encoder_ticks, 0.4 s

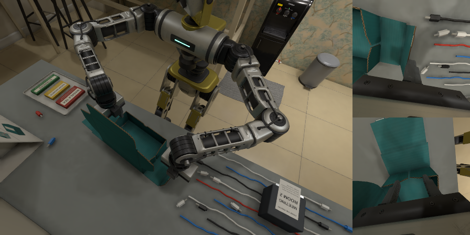R joints 88 24 -89 89 89 -91 -24, 467 -75 931, -1 0 -100, -100 2 1, 60. L joints 85 48 -83 88 86 -93 38, 496 261 935, 0 0 -100, 2 100 0, 0. Torso joints 390. Base. Camera 684 328 1579, -49 -26 -83, -57 82 8
3054,2326,1037,3061,3062,1017,1774,60,3014,2591,1105,3049,3029,987,2486,0,390,0,0,2048

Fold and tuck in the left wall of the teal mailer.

3043,2325,1029,3055,3051,1029,1771,60,2958,2649,1105,3004,3006,1042,2385,0,389,0,0,2048
